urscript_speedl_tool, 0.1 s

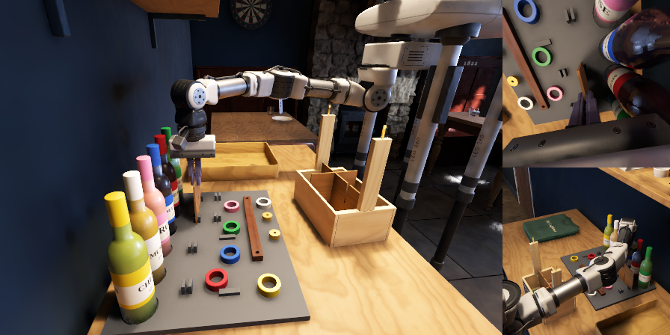R -144 308 611, 0 100 1, -99 0 -11, 3. Base. Camera 427, 1 40 92, 100 -2 0

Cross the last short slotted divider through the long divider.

speedl(in_tool([0.004, -0.009, -0.080, 0.00, 0.00, -0.09]), a=5)
rq_move(255)
set_base([0.000, 0.000, 0.00])
